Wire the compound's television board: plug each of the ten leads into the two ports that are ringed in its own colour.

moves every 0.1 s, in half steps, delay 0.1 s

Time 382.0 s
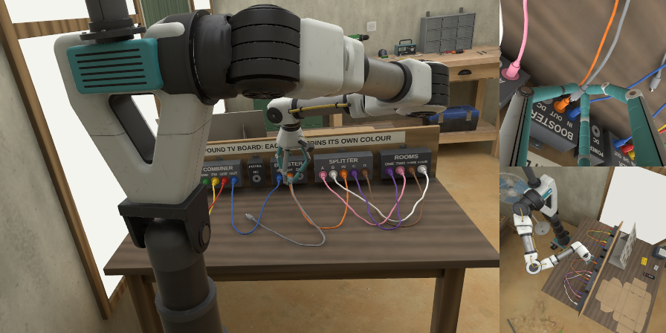C522 R518630523495597524401497489008t500486699i507507698m496507697e577543434

R527522531
R514510526
hold
hold
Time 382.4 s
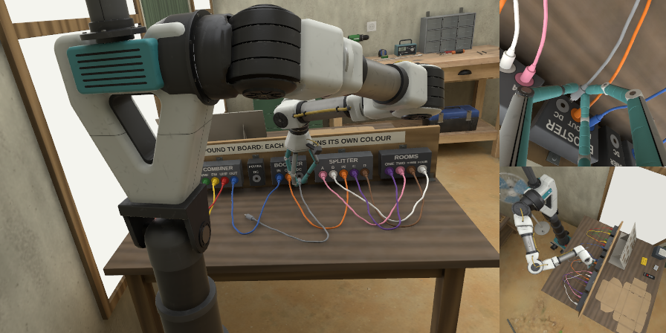C522 R524635529497597525401499490008t500486699i507507698m496507697e575545436

hold
hold
hold
R496498505502504501500
R497498514502506501500
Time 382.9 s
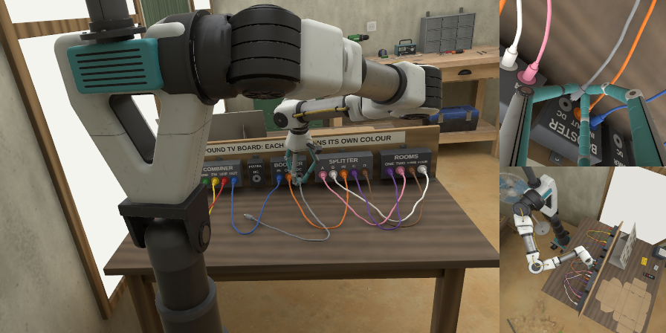C522 R524635530497597525400500490008t500486699i507507698m496507697e575545437

R497498518
R499498521501504498500
R499498519503502499500e493494512
R499496515505502498500
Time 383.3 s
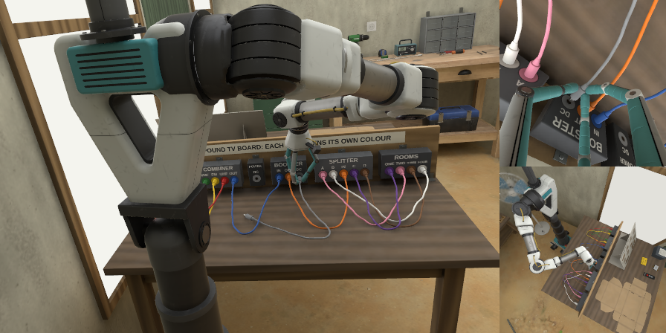C522 R524635533498597526400500493008t500486699i507507698m496507697e574545438

R499496508513500499500
R499496504522500498500
R499496502529500498500t500515495i485489493m509490495
R497496503529500496500t500517494i482487491m511489494
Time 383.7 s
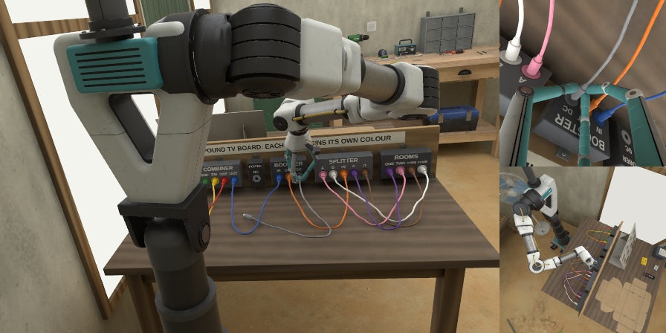C522 R525635534499595532400501493009t500486699i508507698m497507697e574545437

R499494504525500496500t500519493i480486490m513487493
R496492505520500497500i479485489m514487492
Rt500519493
hold
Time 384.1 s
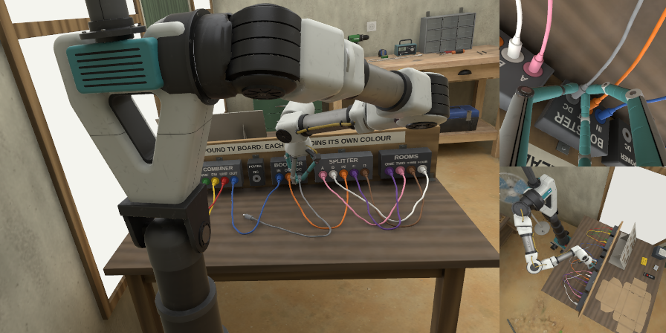C522 R525635535500590543400503494008t500486699i508507698m498507697e576548432

hold
hold
hold
R501492513502502501500t500525490i472481485m520482488
R501490522500504500500t500527489i470480484m522481487
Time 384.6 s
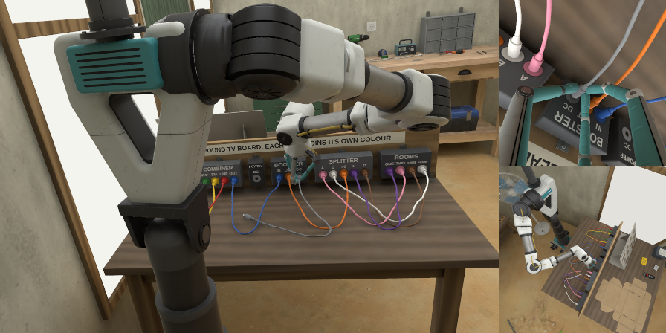C522 R524634535500590544400504494008t500486699i508507698m498507696e576549431

R500490528
R500488530500504500500
R500488528
R500488523503502499500m521481487
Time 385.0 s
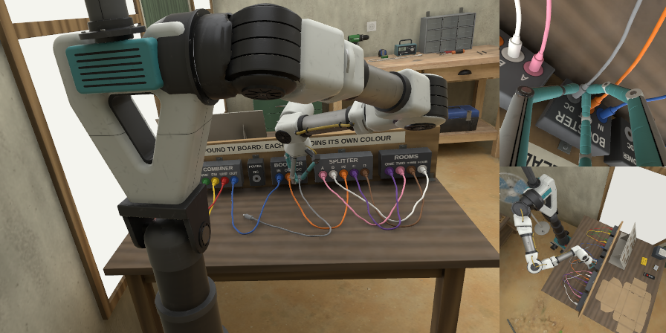C522 R525635536501590543400503496008t500487698i509507699m500507696e575549432

R498494506
R498496495
R496498492
hold
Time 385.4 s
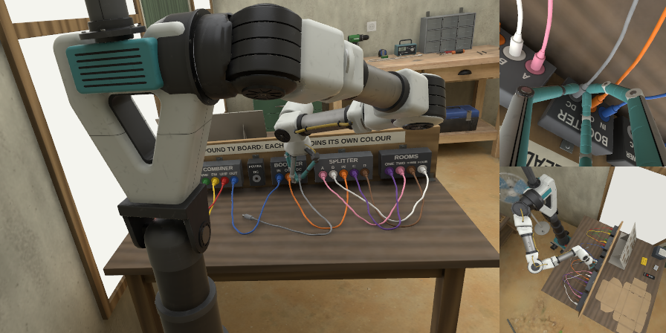C522 R525634537502590543400503497008t500487698i509507699m501507696e575549433

hold
Rt500523491i474483486m518483488
Rt500519494i480486490m512486492
hold
hold
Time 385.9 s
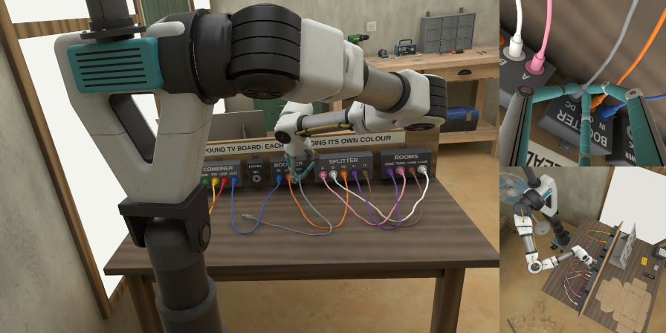C522 R525634536502590544400504497008t500486698i508506699m500507696e575549432

hold
hold
R500498496
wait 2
Rt500516495i484489493m511489494
R498498495t500505498i495496498m504496498
R498498493t500499500i501500500m499500500
R498496493t500499500i502500500m499501500
R499486487t500498500i503501500m498501500
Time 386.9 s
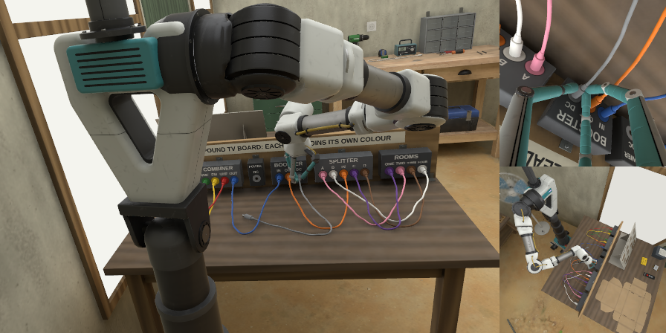C522 R525634536502590544400504497009t500485699i508507699m499507696e576549432

R495474479500496500500t500501500i501500500m501500500
R485464465497486501500t500497500i503501500m498501500
R473464452494476500500t500493500i508503500m488504501
R458468442489464500500t500494500m486503502
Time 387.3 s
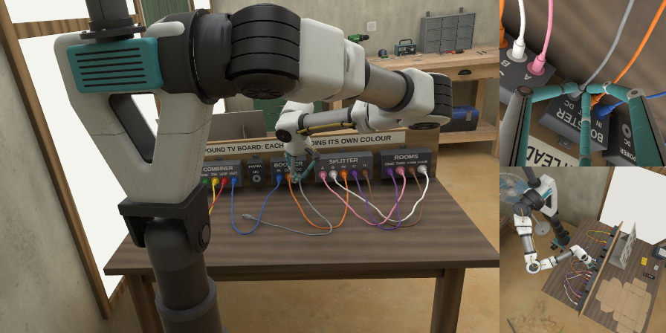C522 R524632533501590544400503495012t500484699i510508699m498508697e577548430

R443476436487456501500i506502500m488502502
R430484436487452501500t500500501i503501501m493500502
R420490438487450501500
R415496441485450501500
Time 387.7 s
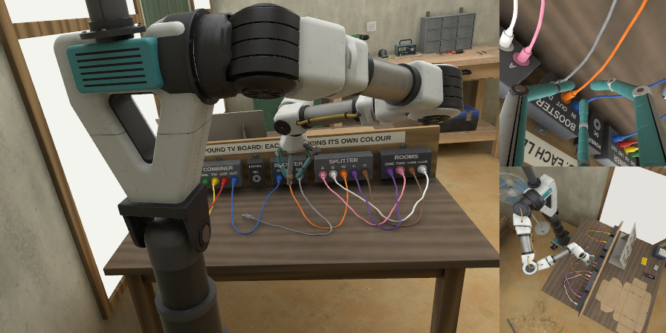C522 R515628522491593537404502471030t500478699i519511699m482511699e580543428

R412496444485448501500e495480526
R414496445485448501500
R414498445487448501500
R412496444487450501500t500499500
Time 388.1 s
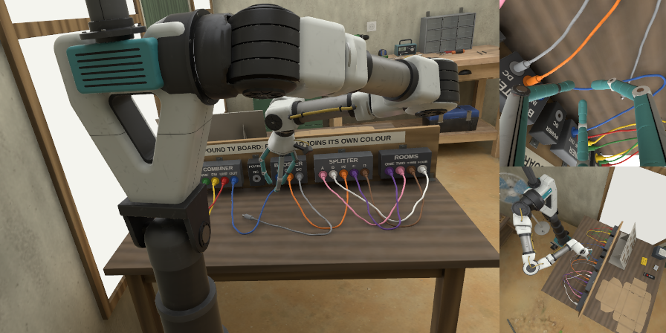C522 R501628513482595526416498446031t500478700i519511700m481511700e579541433

R412500444485450501500
R415506454485450501500m499500500
R422518463485450501500
R433534479487454501500
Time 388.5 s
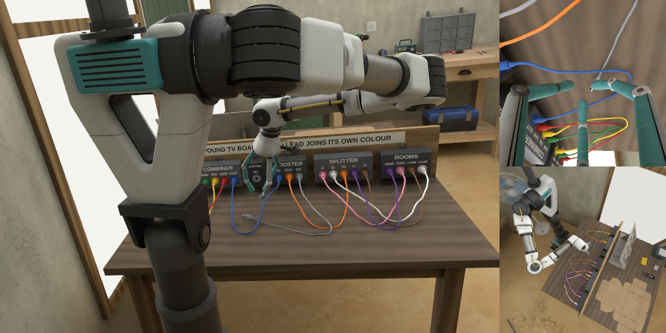C522 R490628505477596515431494428032t500477700i519511700m481511700e576540438

R445542492489460500500
R460540500493470502500
R471532502496478500500
R484520503
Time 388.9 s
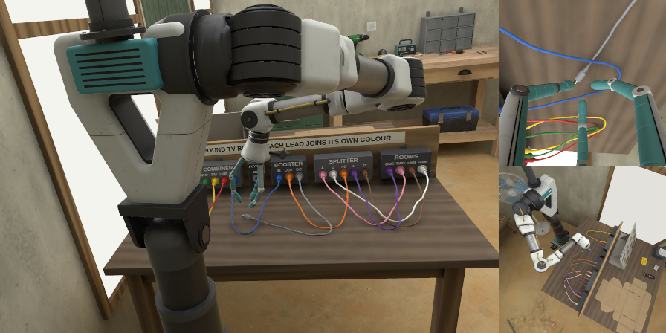C522 R480634502474597503449489415032t500477700i519511700m481511700e569542445

hold
hold
hold
hold
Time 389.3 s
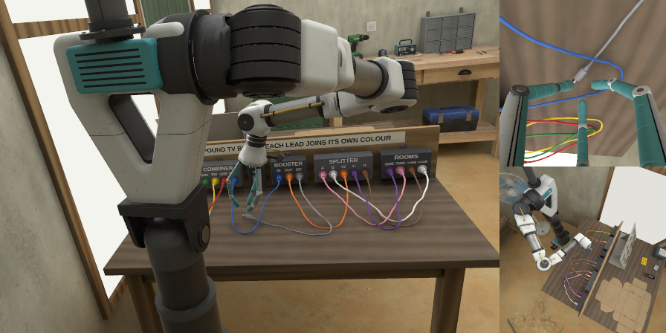C522 R479636502474596500454488412032t500477700i519511700m481511700e567543447

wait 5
R503512497498498499500
R508528496
R510546495
R510554495
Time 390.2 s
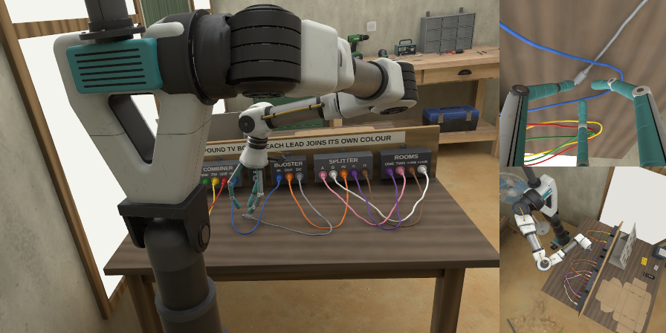C522 R480640502474597499454487412032t500477700i519511700m481511700e567545447

R508550496
R503540499t500504500i497498500m503499500
R501526498t500506500i495497500m505498500
R498514499t500506500m505498500
